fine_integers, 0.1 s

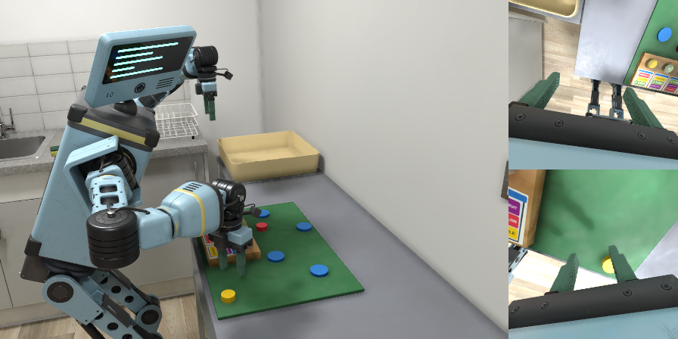R 336 -417 68, 0 1 -100, 61 -79 0, 48. L 397 216 327, 0 0 -100, 0 -100 0, 100. Base. Camera 170 -1415 717, 22 91 -35, 97 -25 -4
33643,-41695,6802,-29691,-10071,-50,4834,39742,21574,32712,31400,19,3,10000,0,0,0

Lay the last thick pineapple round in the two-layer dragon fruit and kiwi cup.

31937,-45503,5502,-29734,-10074,-8,4834,39753,21604,32710,31407,19,1,10000,-16,6,1
